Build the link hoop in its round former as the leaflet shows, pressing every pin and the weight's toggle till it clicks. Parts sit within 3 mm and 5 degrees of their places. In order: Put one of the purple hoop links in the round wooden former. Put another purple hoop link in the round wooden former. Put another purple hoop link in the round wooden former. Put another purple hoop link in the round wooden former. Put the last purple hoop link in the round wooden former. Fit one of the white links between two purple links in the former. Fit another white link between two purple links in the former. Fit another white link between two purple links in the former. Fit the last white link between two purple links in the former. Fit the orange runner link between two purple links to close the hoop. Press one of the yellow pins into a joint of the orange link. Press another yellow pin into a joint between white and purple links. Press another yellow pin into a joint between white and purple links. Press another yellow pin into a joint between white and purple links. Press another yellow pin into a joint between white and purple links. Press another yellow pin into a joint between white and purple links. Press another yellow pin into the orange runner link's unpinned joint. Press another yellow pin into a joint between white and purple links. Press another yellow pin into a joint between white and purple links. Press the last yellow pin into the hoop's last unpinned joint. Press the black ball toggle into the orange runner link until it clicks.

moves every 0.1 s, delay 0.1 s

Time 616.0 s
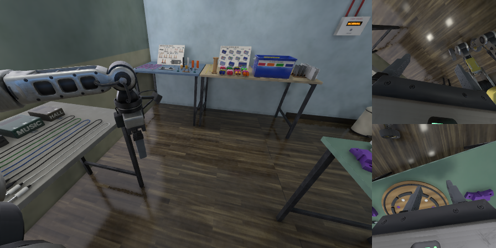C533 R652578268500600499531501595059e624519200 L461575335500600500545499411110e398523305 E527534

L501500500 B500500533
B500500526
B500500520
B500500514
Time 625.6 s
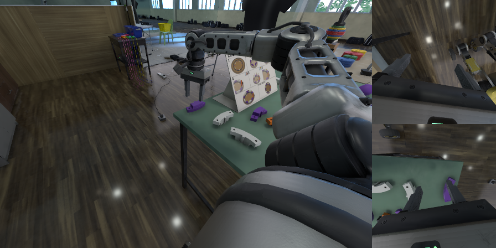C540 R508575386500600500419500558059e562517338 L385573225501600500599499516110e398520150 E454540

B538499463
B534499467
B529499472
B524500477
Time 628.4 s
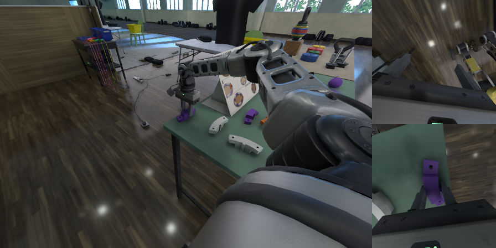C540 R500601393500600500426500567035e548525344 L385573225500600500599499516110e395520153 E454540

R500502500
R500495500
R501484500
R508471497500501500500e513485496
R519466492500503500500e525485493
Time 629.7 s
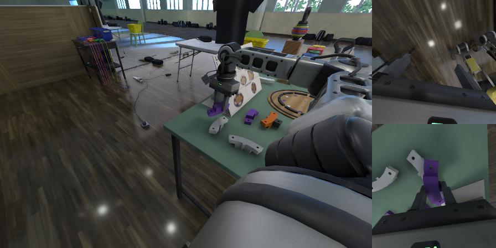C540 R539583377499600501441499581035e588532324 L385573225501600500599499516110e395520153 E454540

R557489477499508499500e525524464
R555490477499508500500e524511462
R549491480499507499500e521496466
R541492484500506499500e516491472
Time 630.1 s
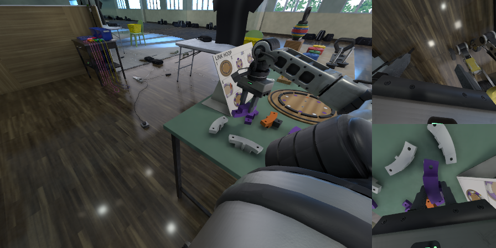C540 R563578368499600500451500587035e600541308 L385573225501600500599499516110e395520153 E454540

R529494489500504499500e511490480
R519496492500503500500e507490487
R509498496
hold
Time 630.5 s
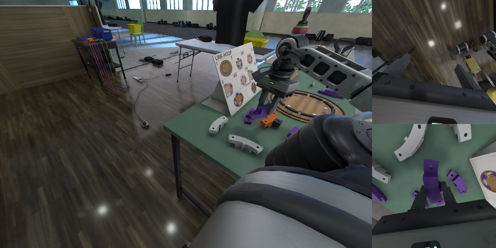C540 R576575362500600500457500590035e605537298 L385573225501600500599499516110e395520153 E454540

hold
R500500500
B498500503
B492500508
B486500515
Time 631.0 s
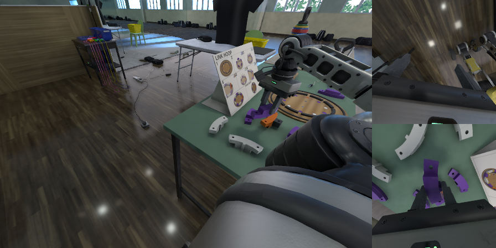C540 R577575362500600500458500591035e606537298 L385572225501600500599499516110e395520153 E454540

B480500522
R500499500 L500500499 B474499529
L500500499 B468499534
B463499540
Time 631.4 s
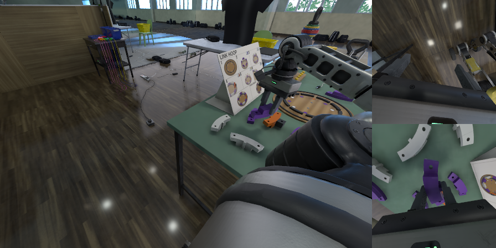C540 R577575362500600500458500591035e606537298 L385573224501600500599499516110e398520150 E454540

R500500500 B458498546
B453497551
R500500500 B448497556
B444497560
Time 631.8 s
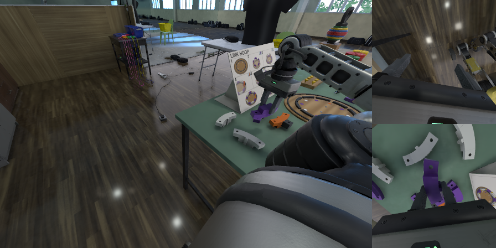C540 R577575362500600500458500591035e606537298 L385573224501600500599499516110e396520153 E454540

L500500499 B441497565
R500500500 B438496569
B434496572
R500500500 B431495575
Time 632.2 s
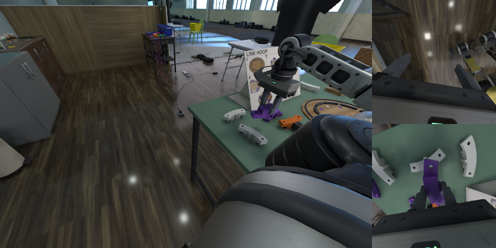C540 R577575362500600500458500591035e606537298 L385573224501600500599499516110e396520153 E454540

B429495577
B428495579
B426495581
L500500499 B425494582
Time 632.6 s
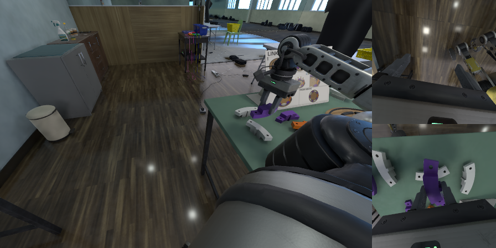C540 R577575362500600500458500591035e605537298 L385573224501600500599499516110e396520153 E454540

B425494582
B425494582
B426494581
B427495580
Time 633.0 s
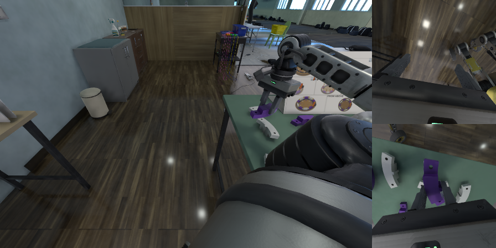C540 R577575362500600500458500591035e605537298 L385573224501600500599499516110e396520153 E454540

B428495578
B430495577
B433495574
B436496571
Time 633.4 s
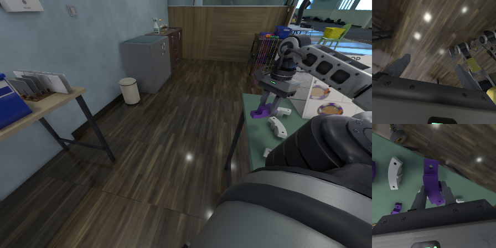C540 R577575362500600500458500591035e605537298 L385573224501600500599499516110e396520153 E454540

L500500501 B439497567
B442497563
B446497558
B451497553
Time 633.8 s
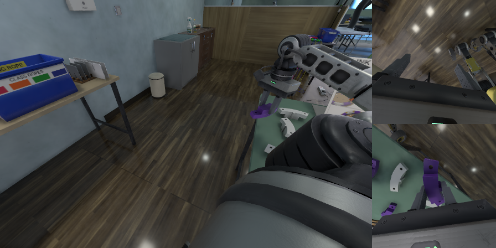C540 R577575362500600500458500591035e605537298 L385573224501600500599499516110e396520153 E454540

L500500501 B456498549
B460499543
R500500500 B465499537
R501500500 B471499531
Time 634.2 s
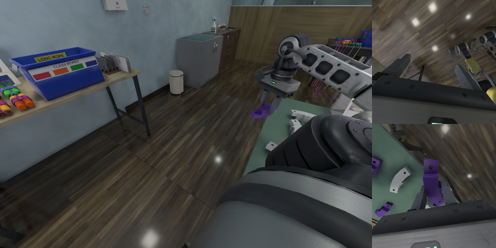C540 R577575362500600500458500591035e606537298 L385572224500600500599499516110e398520150 E454540

L500500501 B477499526
B483500520
R500499500 B489500513
R501500500 L500500501 B494500506
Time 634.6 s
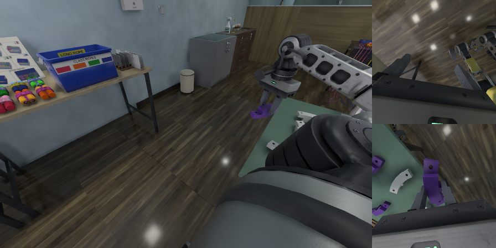C540 R577575362500600500458500591035e605537298 L385572224500600500599500516110e396520152 E454540

R501500500 B496500501
L500500501 B494500500
B488500500
B480500500
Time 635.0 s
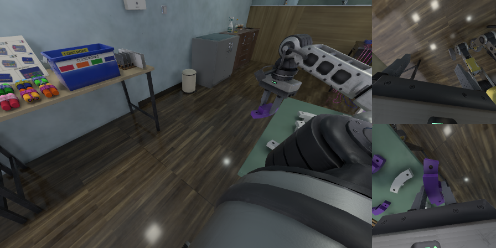C540 R577575362500600500458500591035e606537297 L385572225501600500599499516110e396520153 E454540

B473500500
B468500500
B463500500
B457500500
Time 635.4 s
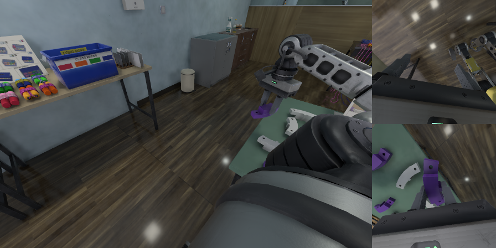C540 R577575362500600500458500591035e606537298 L385572225501600500599499516110e395520153 E454540

B452500501
B447500501
B443500501
B439500500
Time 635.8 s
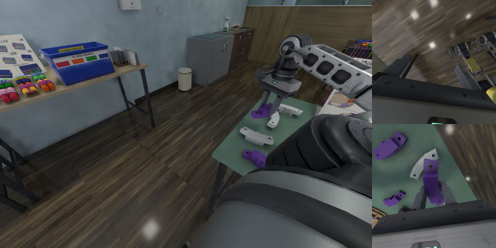C540 R577575362500600500458500591035e606537298 L385572225501600500599499516110e395520153 E454540

B436500500
B433500500
B430500501
B428500501
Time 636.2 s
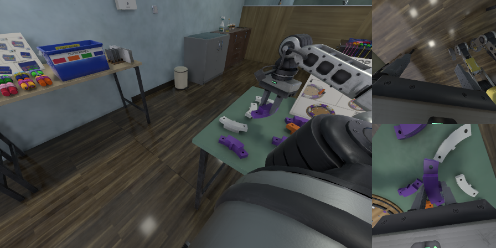C540 R577575362500600500458500591035e606537298 L385572225501600500599499516110e395520153 E454540

B427500500
B426500500
B425500501
B425500501
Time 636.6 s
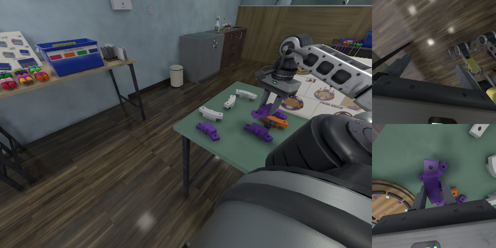C540 R577575362500600500458500591035e608537295 L385572225501600500599499516110e398520150 E454540

B426500500
B428500500
B429500501
B431500501
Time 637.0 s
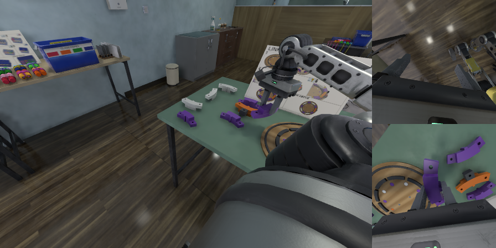C540 R577575362500600500458500591035e605537298 L385572225500600500599500516110e395520153 E454540

B434500500
B438500500
B441500500
B445500501
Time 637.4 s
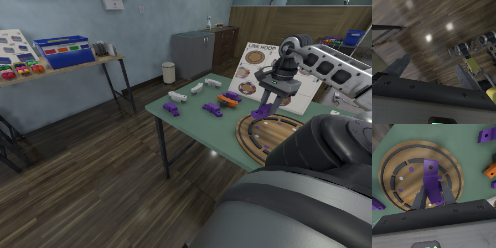C540 R577575362500600500458500591035e608537296 L385572225500600500599500516110e398520151 E454540

B450500501
B455500500
B460500500
B465500500
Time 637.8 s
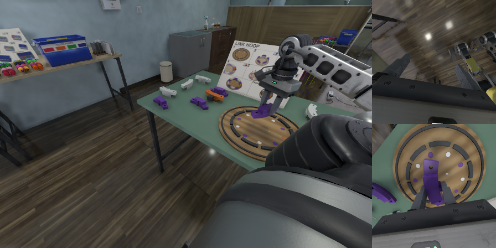C540 R577575362500600500458500591035e605537298 L385572225500600500599500516110e395520153 E454540

B471500500
B477500500
B483500500
B490500500
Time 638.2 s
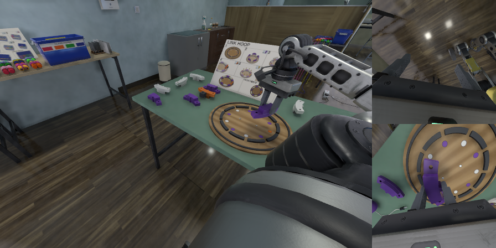C540 R577575362500600500458500591035e605537298 L385572225500600500599500516110e395520153 E454540

hold
hold
hold
hold
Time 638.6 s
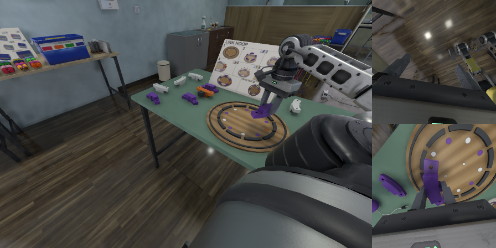C540 R577575362500600500458500591035e606537298 L385572224500600500599499516110e395520153 E454540

hold
R500506495500502500500e503497493
R501513488500504500500e506495485
R503521479500507500500e508498477
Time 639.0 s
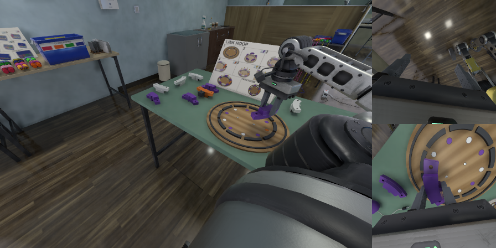C540 R577577361500600500460500592035e606536297 L385573225501600500599499516110e395520153 E454540

R503526474500509500500
R503528473500510500500
R503525475500509500500
R502519481500506501500
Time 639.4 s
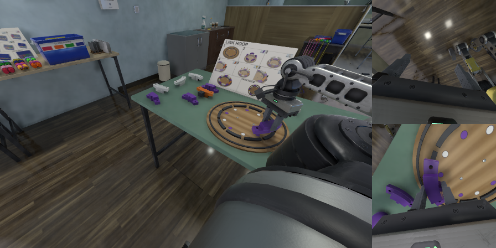C540 R579589349500600500473500596035e610537284 L385573225501600500599499516110e395520153 E454540

R501513487500504501500
R500506494
hold
hold
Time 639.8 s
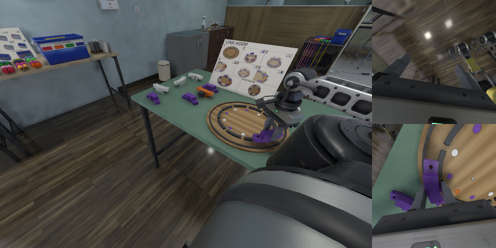C540 R579593346499600500477500597035e610537280 L385573225501600500599499516110e395520153 E454540

hold
R501506499500501499500
R501512498e499504501
R500513499
R499510501500500500500
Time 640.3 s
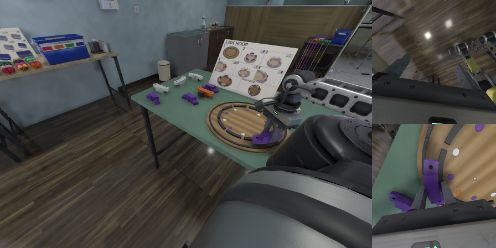C540 R579595345500600500478500597035e610537280 L385572225501600500599499516110e395520153 E454540

R500508501
R500506500
R500504499
hold
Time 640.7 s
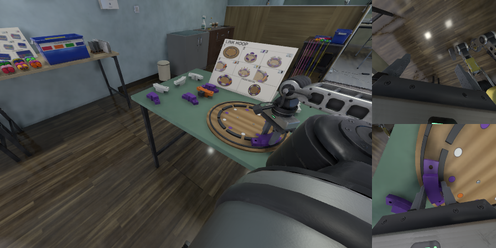C540 R579599345500600500478500597035e610538281 L385572225501600500599499516110e395520153 E454540

hold
hold
R500500500500500499519
hold
R500500501500500500500
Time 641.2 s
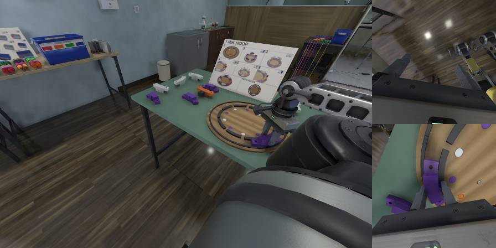C540 R579599345500600500478500597047e610538281 L385572225501600500599499516110e395520153 E454540

hold
R500495500
R500485500
R492478498500494500500e500498501
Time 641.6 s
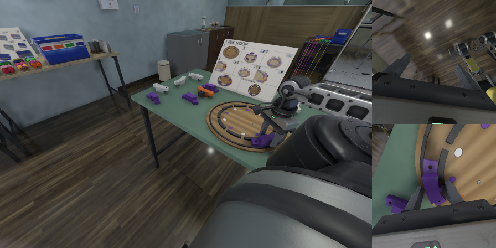C540 R579598346500600500478500597054e610538281 L385572225501600500599499516110e395520153 E454540

R477475497500484500500e499498508
R460479495500473500500e498497516
R447487492499463500500e494497528
R440493491499458500503e491496536
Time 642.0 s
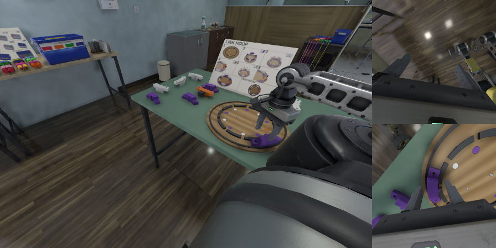C540 R567588344500600500451500587054e609536287 L385572225501600500599499516110e395520153 E454540

R438495491500456500500e487494542
R437495491500456500500e482496547
R438495490499456501500
R438494489499456501500
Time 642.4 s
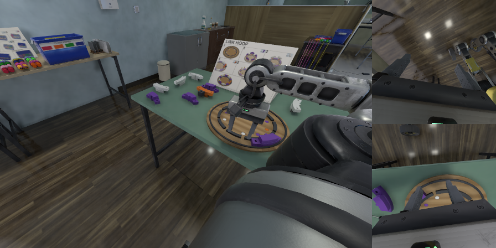C540 R544586340501600500412501547057e604535301 L385572225501600500599499516110e395520153 E454540

R439495486499457500500
R440495481500457501500
R442495475500457501503
R448494472500460501500
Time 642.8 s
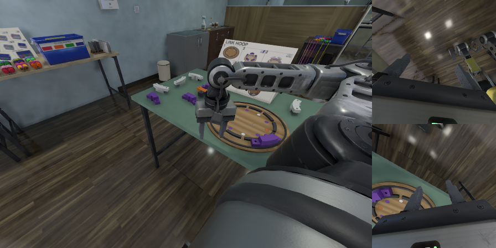C540 R518584334501600500401501484057e589531323 L385573225500600500599500516110e395520153 E454540

R456495473499465500500
R467497477499473501500
R477498484500481501500e474494513
R487498491500489501500e485495507
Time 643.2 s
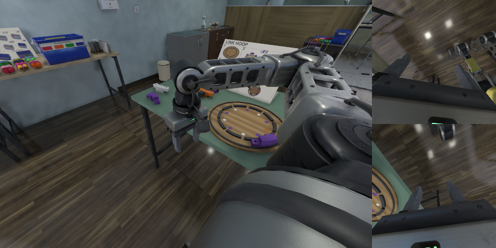C540 R499582323501600500423500437060e569528337 L385573225500600500599500516110e395520153 E454540

R494499496e492496502
hold
hold
hold
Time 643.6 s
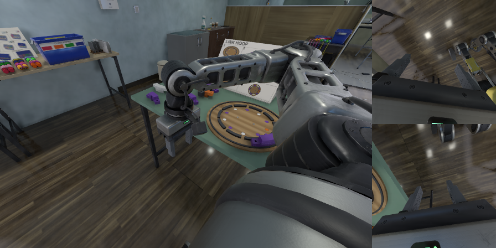C540 R495581320500600500429500429060e565525339 L385572224501600500599499516110e395520153 E454540

hold
hold
R500500501
hold
hold
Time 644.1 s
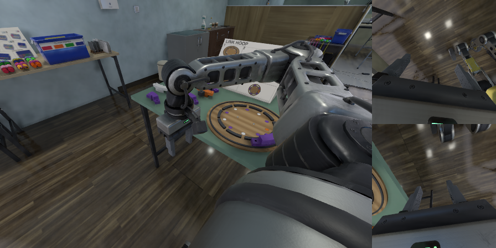C540 R495581320500600500429500429060e565525339 L385572225501600500599499516110e395520153 E454540

hold
B501500498
B503500494
B506500487
B510500479
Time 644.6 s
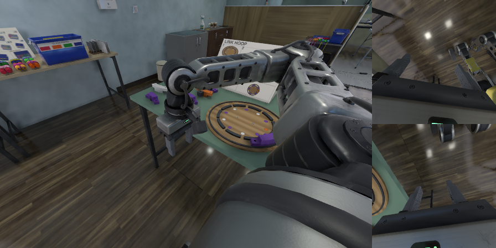C540 R495581320500600500429500429060e565525339 L385572225501600500599499516110e396520153 E454540

L500500501 B513500471
B516499464
B519499457
B522499451
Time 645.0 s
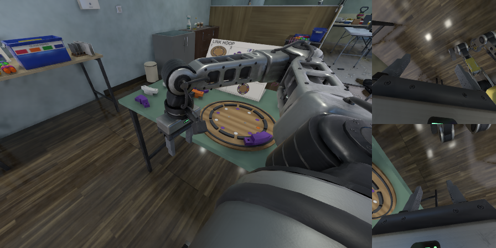C540 R495581320500600500429500429060e564525339 L385572225501600500599499516110e397520151 E454540

B525499446
R501500500 L500500501 B527499440
L500500501 B529498435
B532498430
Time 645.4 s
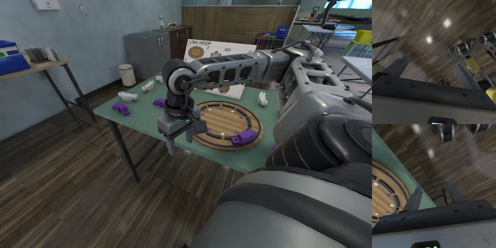C540 R496581320500600500429500429060e564525339 L385572225501600500599499516110e398520150 E454540

B534498426
B535498423
B536497420
B537497418
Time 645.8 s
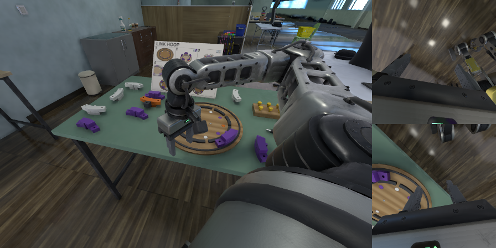C540 R496581320500600500429500429060e564525339 L385572225501600500599499516110e399520149 E454540

L500500501 B538497416
B538497415
B538497414
B538497414
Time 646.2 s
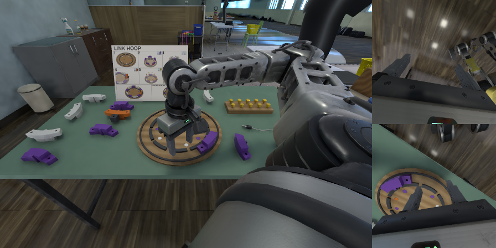C540 R496581320500600500429500429060e564525339 L385572225501600500599499516110e399520149 E454540

B538497416
B537497418
B536497420
B535497422
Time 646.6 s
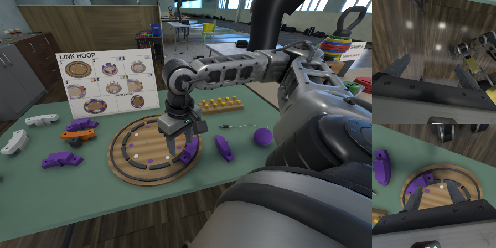C540 R496581320500600500429500429060e564525339 L385572225501600500599499516110e399520149 E454540

B533498426
B531498430
B529498434
B527498439
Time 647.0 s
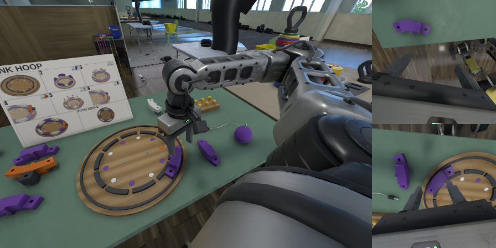C540 R496581320500600500429500429060e566525338 L385572225501600500599499516110e395520154 E454540

B525499445
R500500500 L500500499 B522500452
B519500458
B516499464
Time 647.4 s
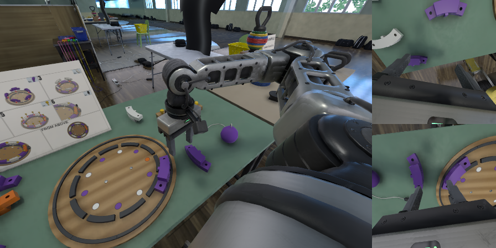C540 R496581320500600500429500429060e566525338 L385572225501600500599499516110e395520154 E454540

R500500500 B513499471
B510500478
L500500499 B507500486
R499500499 L500500498 B503500493
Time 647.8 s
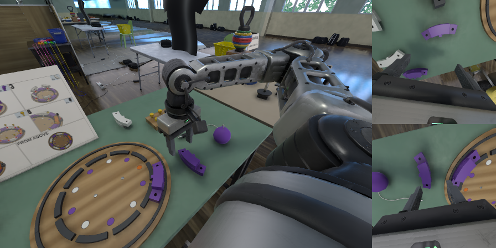C540 R496581320500600500429500429060e565525338 L385572225501600500599499516110e396520153 E454540

hold
hold
hold
hold
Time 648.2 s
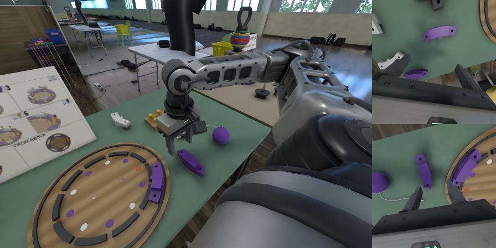C540 R495581320500600500429500429060e565525339 L385572224501600500599499516110e395520153 E454540

E503501
E522504
E553508
E589513
E616517
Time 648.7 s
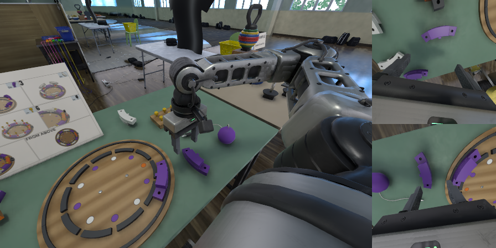C541 R502581321500600500424500435060e574525333 L385572233501600500600499508110e390520162 E459541

E629519
E625518
E604515
E569510
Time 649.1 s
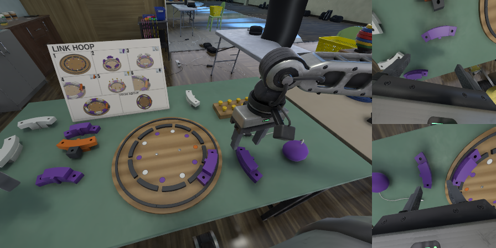C545 R552579306500600500401500486060e619523278 L406570296500600500588499453110e371518233 E491546

hold
hold
hold
hold
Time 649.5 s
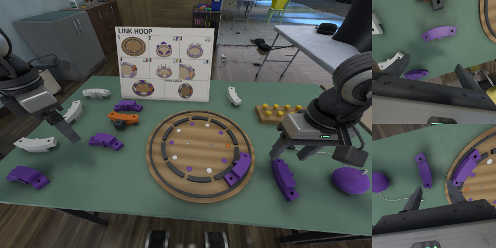C547 R564578296500600500400500504060e625523257 L419569311500600500579499438110e374517255 E502547

hold
hold
R504505497500501500500 L496502498500493500497
R509512494 L491505495500485500490
R513517490500502500500 L484508490500475500500
